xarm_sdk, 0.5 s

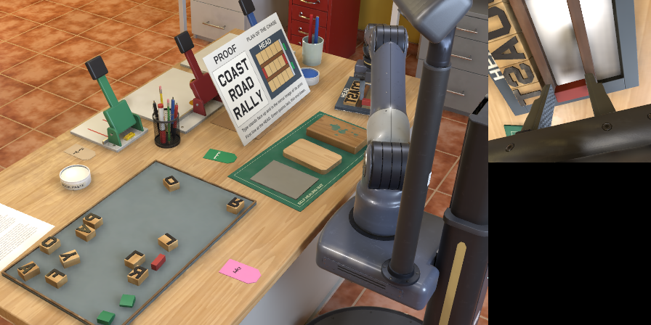R 363 -566 52, 0 -1 -100, -97 -25 0, 41. Base. Camera -419 1343 1189, 46 -68 -57, -83 -56 0
arm.set_servo_cartesian([362.5, -565.6, 51.7, -179.9, -0.4, -75.7])
arm.set_gripper_position(316)
base.move(0.0, 0.0, 0.0)

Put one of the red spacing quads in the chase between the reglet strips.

arm.set_servo_cartesian([365.8, -564.7, 34.3, -179.9, -0.4, -75.7])
arm.set_gripper_position(270)
base.move(0.0, 0.2, 0.0)
